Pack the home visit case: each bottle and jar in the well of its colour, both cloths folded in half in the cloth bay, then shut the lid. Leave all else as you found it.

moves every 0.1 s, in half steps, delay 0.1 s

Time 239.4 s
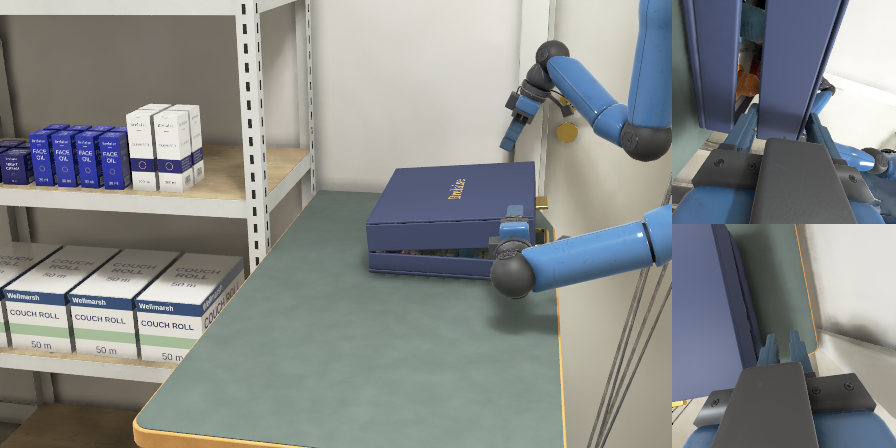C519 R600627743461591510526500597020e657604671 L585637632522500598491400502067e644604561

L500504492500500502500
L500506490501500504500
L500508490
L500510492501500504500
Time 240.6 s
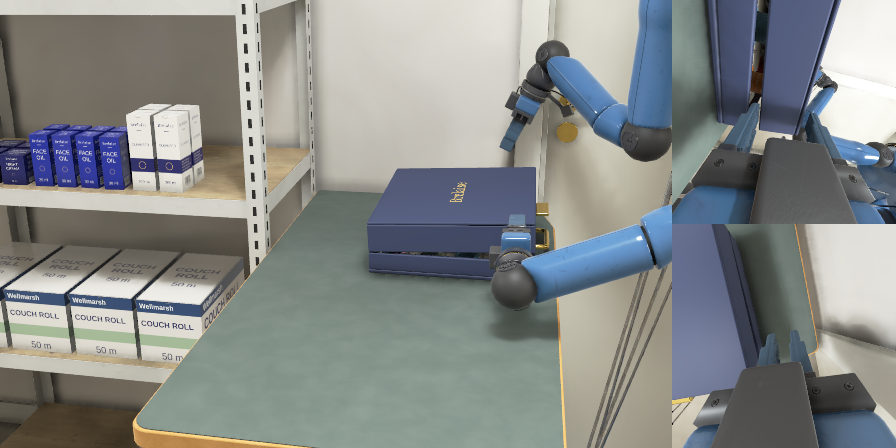C519 R600627743461591510526500597020e657605671 L585640627522500598496400501067e643604562

L498500492
L498500492
L497500488
L497500484
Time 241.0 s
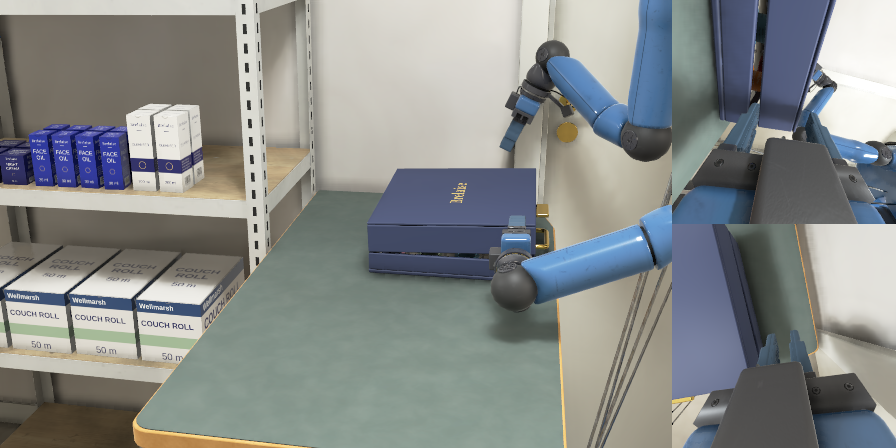C519 R600627743461591510526500597020e657604671 L584640625522500598496400501067e643604563

L495500478
L495498475
L495498477
L496500482
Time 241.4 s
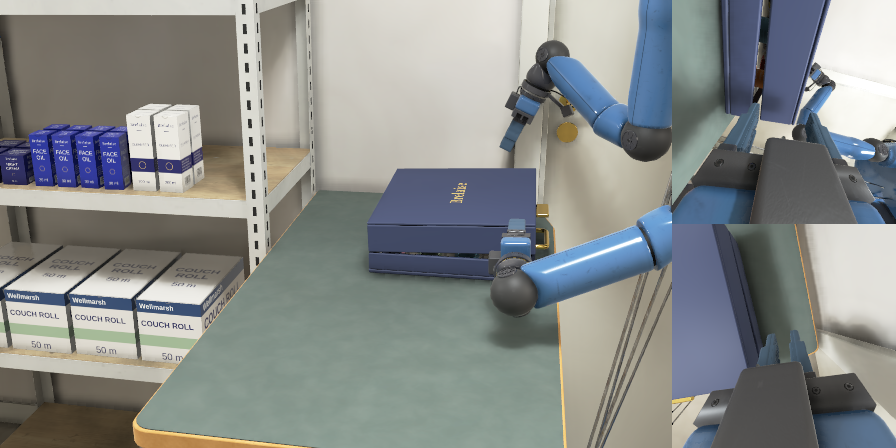C519 R600627743461591510526500597020e657604671 L583640620521500598496400501067e642604563

L498500490
hold
hold
R498498492
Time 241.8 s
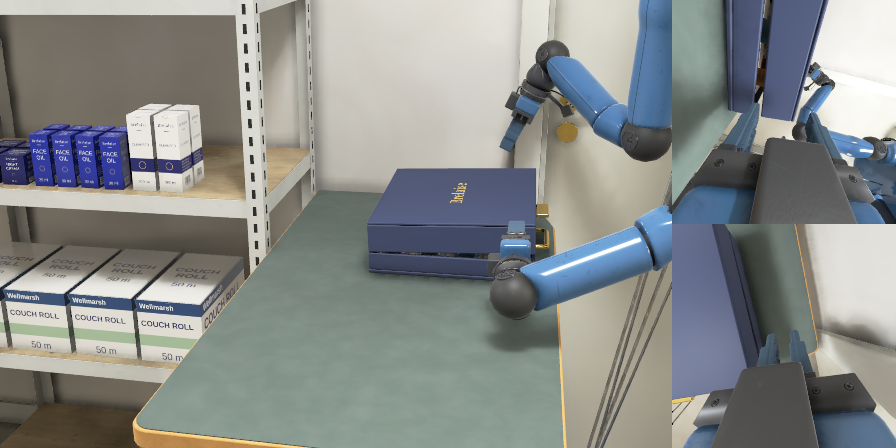C519 R600627743461591510526500597020e657604671 L583640618522500598496400501067e641604564

R498498482
R498498470
R495496458
R493498446
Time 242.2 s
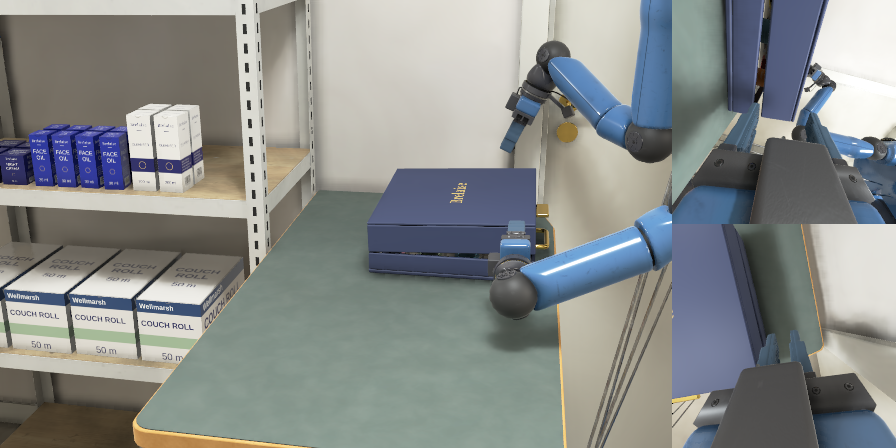C519 R599627738461591510526500597020e658605668 L583640618522500598496400501067e641604564

R491498440
R493496440
R493496440
R491496439
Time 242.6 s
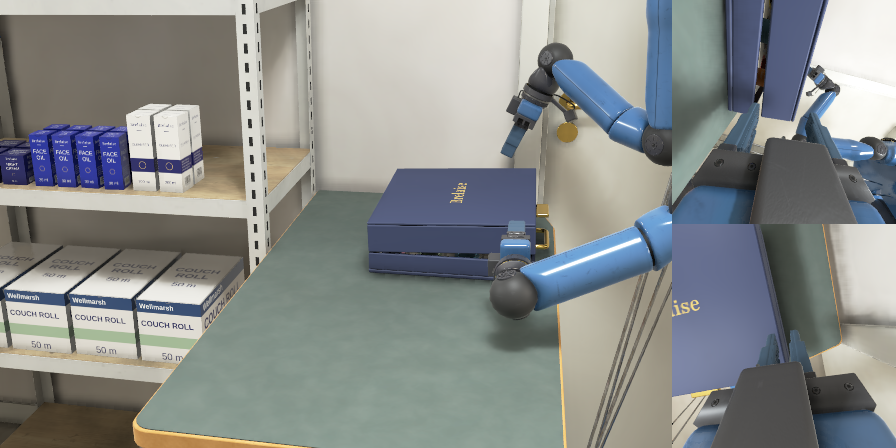C519 R597626725461591511526500597020e664604660 L583640618522500598496400501067e641604564

R493498448
R496498474
R499498494
L500500500
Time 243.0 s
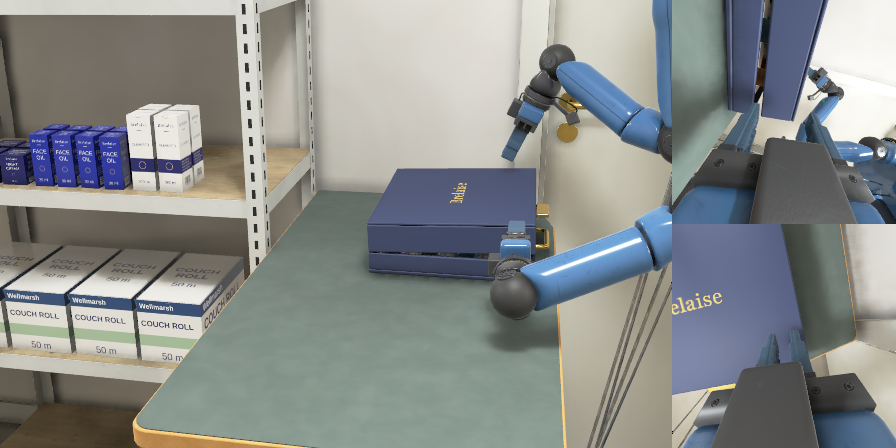C519 R596626716461591511526500597020e669603656 L583640618522500598496400501067e641604564

hold
R498502498
R489504494
R479506488
